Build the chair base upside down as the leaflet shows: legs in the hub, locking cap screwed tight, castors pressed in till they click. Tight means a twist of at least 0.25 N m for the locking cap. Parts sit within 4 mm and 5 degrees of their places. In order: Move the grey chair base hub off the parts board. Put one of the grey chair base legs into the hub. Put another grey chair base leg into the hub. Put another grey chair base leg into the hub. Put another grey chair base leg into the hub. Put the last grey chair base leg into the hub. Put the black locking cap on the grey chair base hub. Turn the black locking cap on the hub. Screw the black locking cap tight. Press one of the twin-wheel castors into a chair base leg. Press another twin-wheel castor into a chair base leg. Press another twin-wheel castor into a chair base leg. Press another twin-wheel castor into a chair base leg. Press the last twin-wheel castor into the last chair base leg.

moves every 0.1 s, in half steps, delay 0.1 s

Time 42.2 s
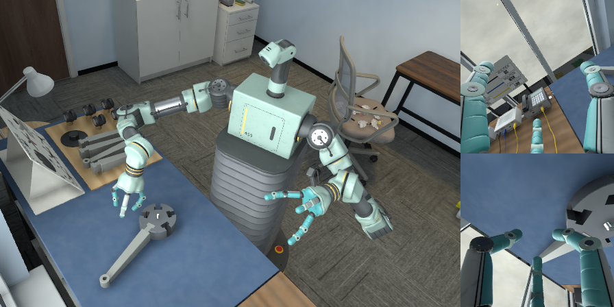C542 R439765463479594473586505449057t500464647i532518647m469518647e432726545 L566701415416508446446504584142t500582647i571459647m429459647e663747454

B500500496
B500500484
B500500467
B500500451
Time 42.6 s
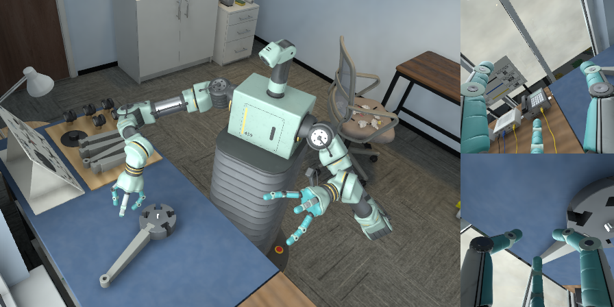C542 R438765465478594473585505448057t500464647i532518647m469518647e432726547 L564701415415508447447504585142t500582647i571459647m429459647e661747452

B501500440
B501500434
B501500433
B500500437
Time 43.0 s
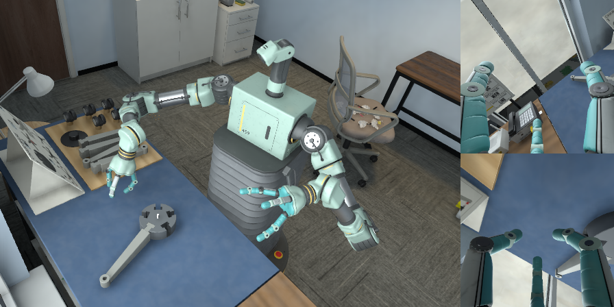C542 R426765488474594477575505434057t500464647i532518647m469518647e433726570 L542701418408508462462504592142t500582647i571459647m429459647e644747438

B500500447
B500500461
B500500478
hold
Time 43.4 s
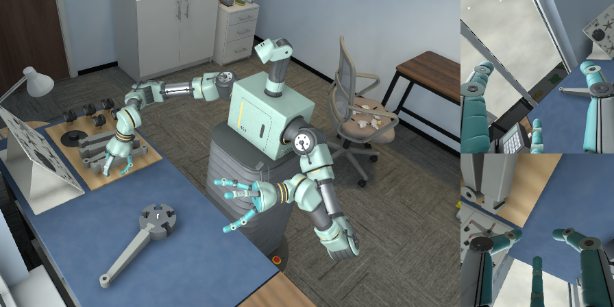C542 R418765511471594481564504423057t500464647i532518647m469518647e438726591 L521701424403508477477504597142t500582647i571459647m429459647e625747428

hold
R502498500
hold
hold
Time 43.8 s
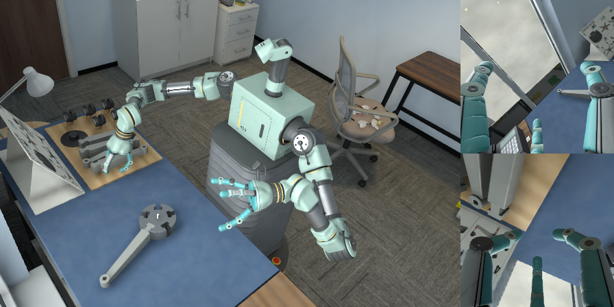C542 R417765513471594482563505423057t500464647i532518647m469518647e438726593 L520701424403508478478504598142t500582647i571459647m429459647e624747427

R495496521503498495500
R488496542507498489500
R479494573510496482500
R471494596514494475500
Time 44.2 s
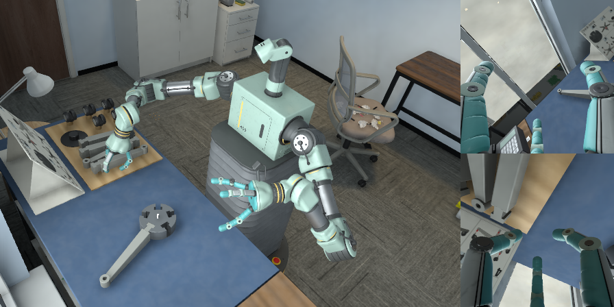C542 R416765516474595483564504423057t500464647i532518647m469518647e438725594 L520701424403508478478504598142t500582647i571459647m429459647e624747427

R466498609517492471500
R466504609517492471500
R474518584513494479500
R485530554508496485500
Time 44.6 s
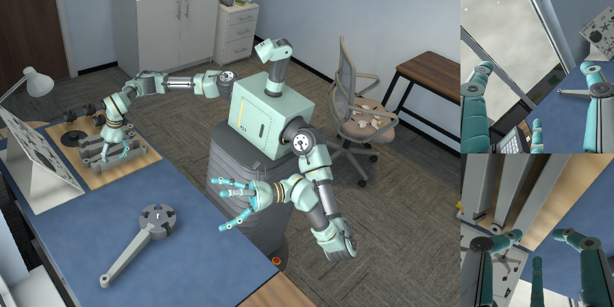C542 R411766533488599491567501426056t500464647i532518647m469518647e439721603 L520701424403508478478504598142t500582647i571459647m429459647e624747427

R494530527
hold
hold
hold
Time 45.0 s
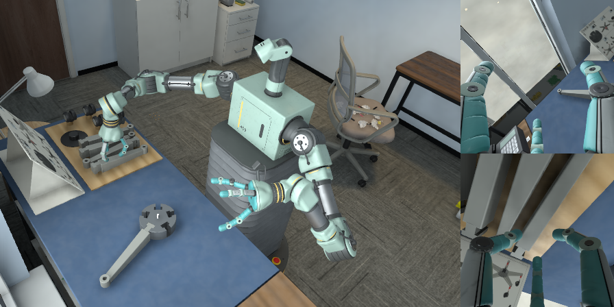C542 R410770537493600493568500427056t500464647i532518647m469518647e440722606 L520701424403508478478504598142t500582647i571459647m429459647e624747427

hold
R502512500
R502528499
R502542499502500500500
R502546499
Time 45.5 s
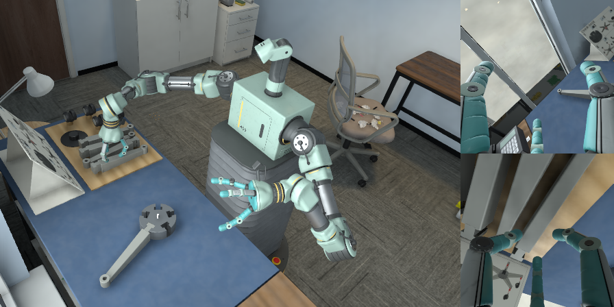C542 R410772537493600493568500427056t500464647i532518647m469518647e440723606 L520701424403508478478504598142t500582647i571459647m429459647e624747427

R502542500
R502534500
R501522502
hold
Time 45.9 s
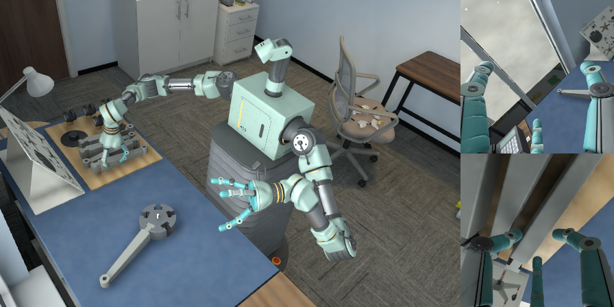C542 R410779537493600494568501427056t500464647i532518647m469518647e441727606 L520701424403508478478504598142t500582647i571459647m429459647e624747427

hold
hold
R502498500
hold
Rt500510500
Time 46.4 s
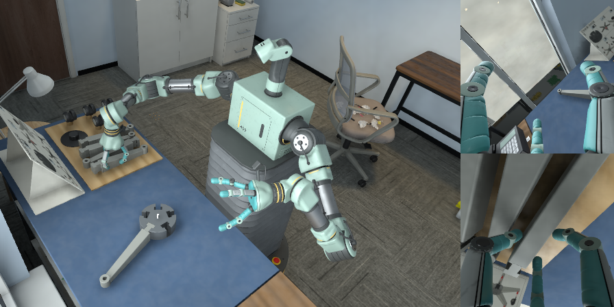C542 R410781537493600494568501427056t500464647i532518647m469518647e441727606 L520701424403508478478504598142t500582647i571459647m429459647e624747427

Rt500510503
Rt500516499
Rt500517498
Rt500521494
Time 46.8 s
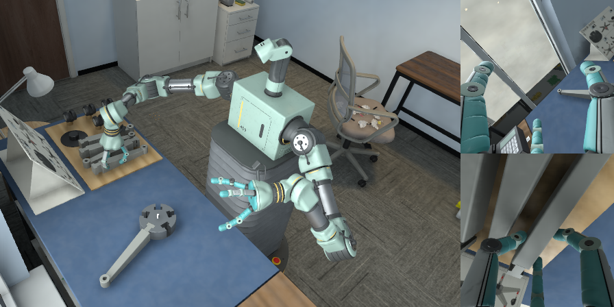C542 R410781537493600494568501427051t500474649i531519647m469520647e441727606 L520701424403508478478504598142t500582647i571459647m429459647e624747427

Rt500522492
Rt500524489
Rt500525487
Rt500526485
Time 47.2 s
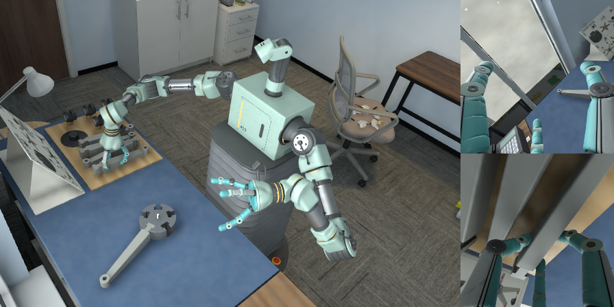C542 R410781537493600494568501427050t500482647i532525647m469526647e441727606 L520701424403508478478504598142t500582647i571459647m429459647e624747427

Rt500525484
hold
hold
hold
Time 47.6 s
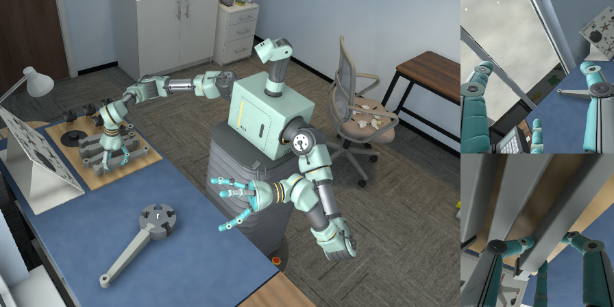C542 R410781537493600494568501427051t500487644i532529647m468531647e441727606 L520701424403508478478504598142t500582647i571459647m429459647e624747427

R504476501
R504450499
R512416493
R531396483500502502500
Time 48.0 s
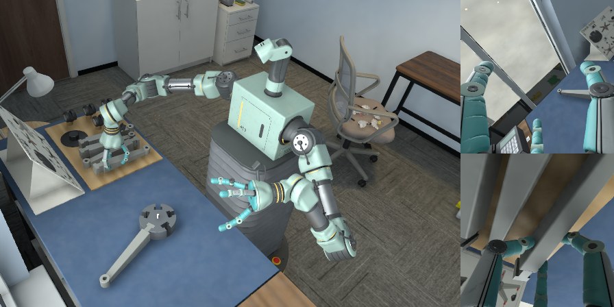C542 R410777537493600494568501427051t500487644i532530647m468531647e441726606 L520701424403508478478504598142t500582647i571459647m429459647e624747427

R567412458500506500500
R606440435500510500500e484474453
R633468416500512500500
R647482408500514500500
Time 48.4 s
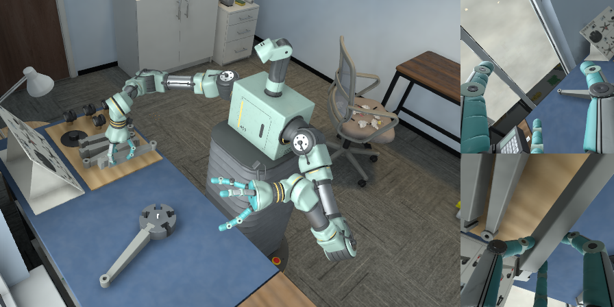C542 R421765530492600494566501425051t500487644i532530647m468531647e439719603 L520701424403508478478504598142t500582647i571459647m429459647e624747427

R652486407500514498500
R654488405500514498500
R654488405500514498500e495482367
R654488405500514498500
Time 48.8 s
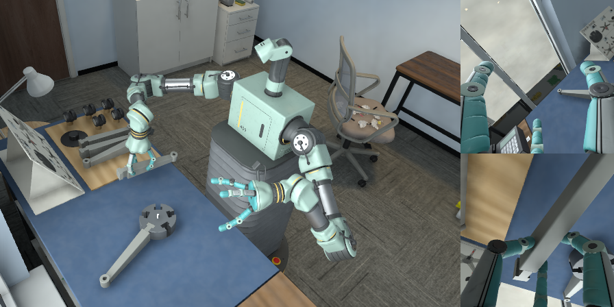C542 R444764515492600495560501420051t500487644i532530647m468531647e436717589 L520701424403508478478504598142t500582647i571459647m429459647e624747427

R652488405500514500500
R652488405500514500500
R652488405500514500500e537472334
R654488407500514498500
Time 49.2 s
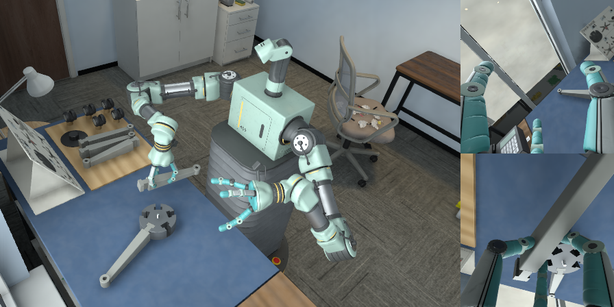C542 R467762500491600496554501416051t500487644i532530647m468531647e437712566 L520701424403508478478504598142t500582647i571459647m429459647e624747427

R647490410499514498500
R637494417498514500500
R603514438
R567530462498506500500e540524436
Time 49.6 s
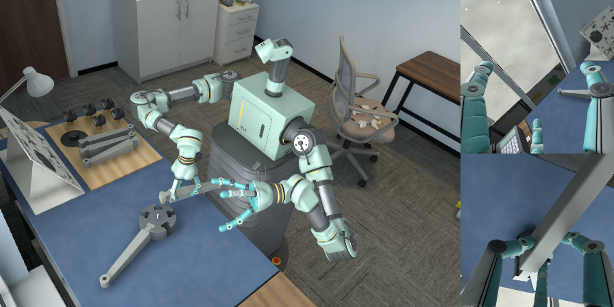C542 R489762486491600496547501412051t500487644i532530647m468531647e445707541 L520701424403508478478504598142t500582647i571459647m429459647e624747427

R533532483e524536469
hold
hold
hold
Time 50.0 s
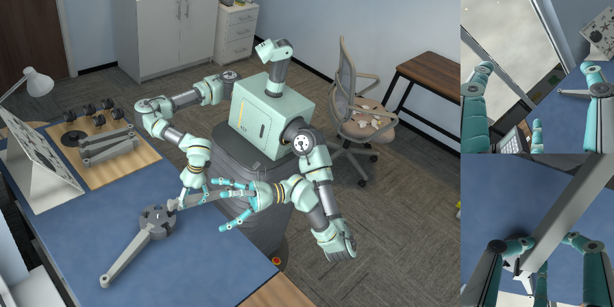C542 R495766482491600496546501411051t500487644i532530647m468531647e450710533 L520701424403508478478504598142t500582647i571459647m429459647e624747427

hold
R501496502
hold
R499498504497500495500
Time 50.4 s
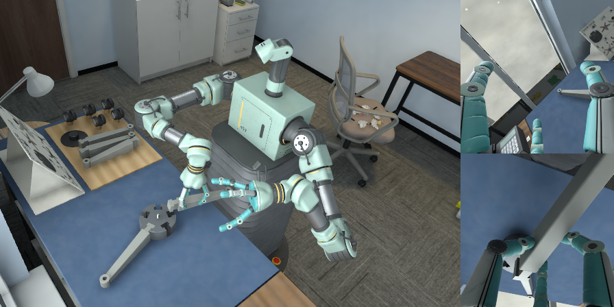C542 R496766482491600496546501411051t500487644i532530647m468531647e451711533 L520701424403508478478504598142t500582647i571459647m429459647e624747427

R499502506494502492500
R497504505492502492500
R497506505490502491500
R497506505490500489500
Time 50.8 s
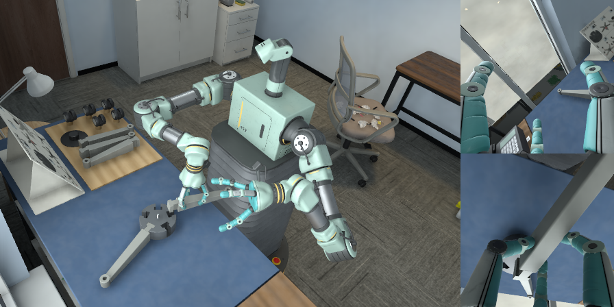C542 R495767482494600493545497411051t500487644i532530647m468531647e450713535 L520701424403508478478504598142t500582647i571459647m429459647e624747427

R497506505488500489500
R497506505488500489500
R497506505488502491500
R499510506492502490500
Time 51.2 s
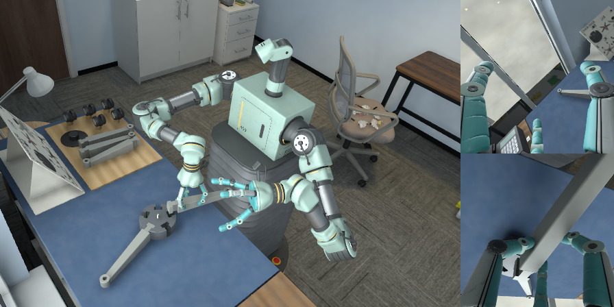C542 R495769482500599487545489411051t500487644i532530647m468531647e448718540 L520701424403508478478504598142t500582647i571459647m429459647e624747427

R499514504
R500518502500500492500
R500522502501500494500
R500528502
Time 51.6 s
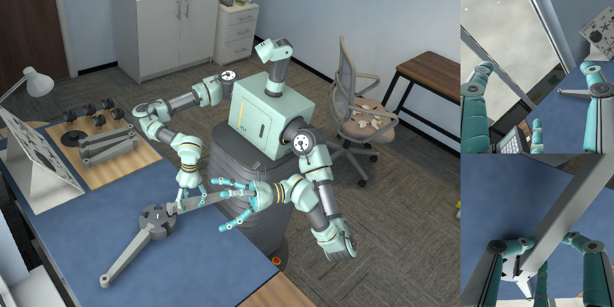C542 R495771482504599485544485411051t500487644i532530647m468531647e447723543 L520701424403508478478504598142t500582647i571459647m429459647e624747427

R499530504e509538506
R501534504
R501536504
R501534502
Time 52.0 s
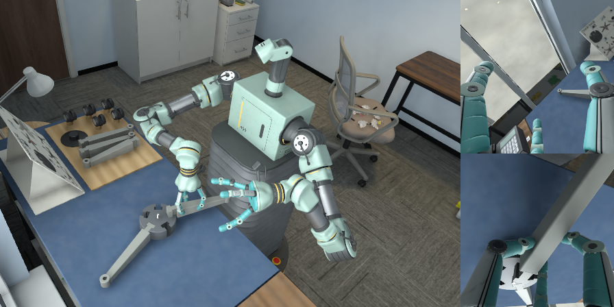C542 R494777482504599485543485411051t500488643i532530647m468531647e448728544 L520701424403508478478504598142t500582647i571459647m429459647e624747427

R501530502500500500500
R503526503499500504500
R503520503
R503514503497500505500
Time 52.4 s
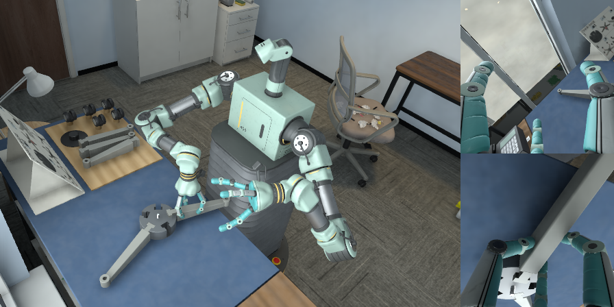C542 R494782482503599485544485411051t500488643i532530647m468531647e449732545 L520701424403508478478504598142t500582647i571459647m429459647e624747427

R503510505
hold
hold
hold
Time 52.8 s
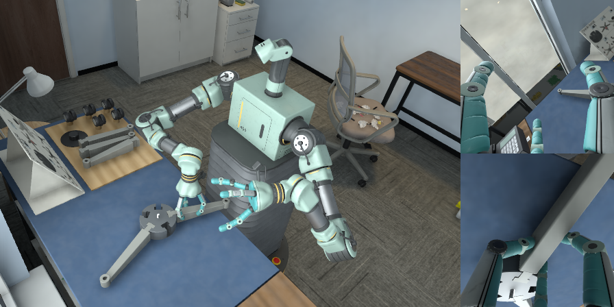C542 R495784482501599484544485411051t500488643i532530647m468531647e450734545 L520701424403508478478504598142t500582647i571459647m429459647e624747427

hold
R501498502t500510494i499495500m502495500
R504498501500500502500t500499500i500500501m501500500
R504498499t500498500i502501500m499501500
R507496497t500497500i503501500m497501500
R507496497500500500500t500497500i504501500m496501500
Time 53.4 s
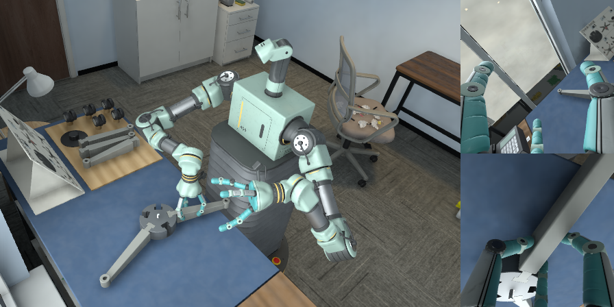C542 R495784482501599484544485411055t500485644i532532648m467533647e450734545 L520701424403508478478504598142t500582647i571459647m429459647e624747427

R505496497t500491501i505499500m494499500
R505496497t500480502i503494500m496494500
R505496497t500480502i501491499m498491500
R504496499t500488501i498491499m502491500
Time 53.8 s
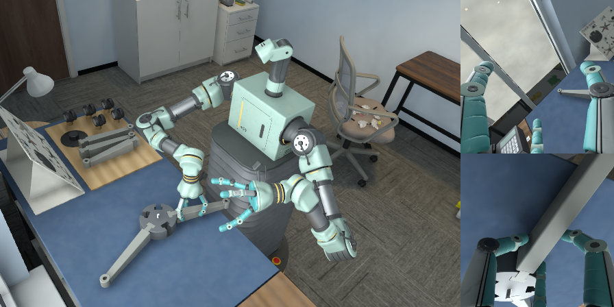C542 R496784481501599484544485411067t500471646i537529648m462530647e450734544 L520701424403508478478504598142t500582647i571459647m429459647e624747427

R504492499i496493499m504493499
R504480501i496494499m504495499
R502466500i497495500m503495500
R500448502m502495500
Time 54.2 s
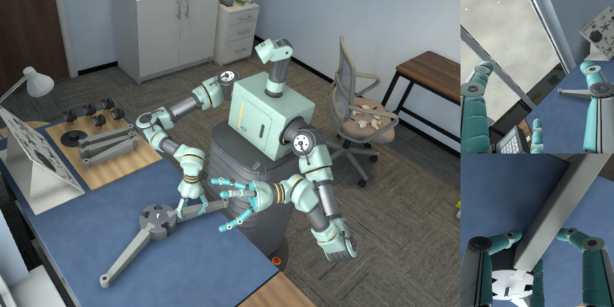C542 R497782481501599484544485411063t500463646i534520646m465523646e451733543 L520701424403508478478504598142t500582647i571459647m429459647e624747427

R494436501i499499500e490454489
R492438498m501496500
R490446498i499500500m502499500
R492464498m503500500
